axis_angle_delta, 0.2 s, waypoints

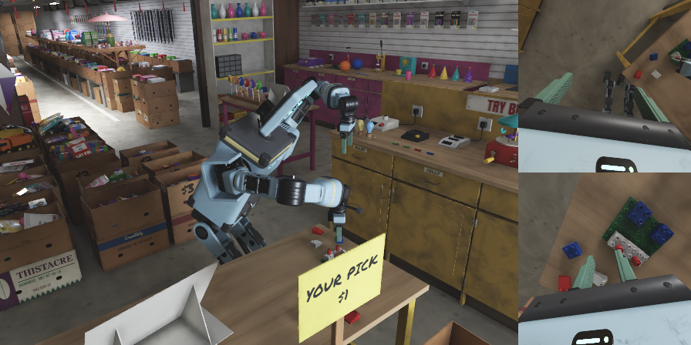R 492 -85 79, 3 2 -100, 29 -96 -1, 37. L 433 248 363, 1 0 -100, 0 -100 0, 110. Base. Camera 842 -1535 984, -41 83 -38, 90 43 -4

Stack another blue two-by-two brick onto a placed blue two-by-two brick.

right position: -0.7 4.2 -0.3; rotation: -0.13 0.21 0.97 4.5; gripper: 6.2
left position: 0.0 0.0 0.0
base: 0.0 0.0 0.0
